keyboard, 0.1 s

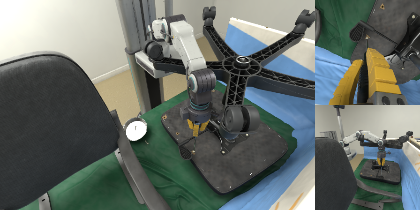R 112 549 349, 2 100 -7, 30 6 95, 16. Camera 1549, -6 74 67, 100 9 0

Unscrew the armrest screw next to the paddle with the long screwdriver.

> f2 s1 x12
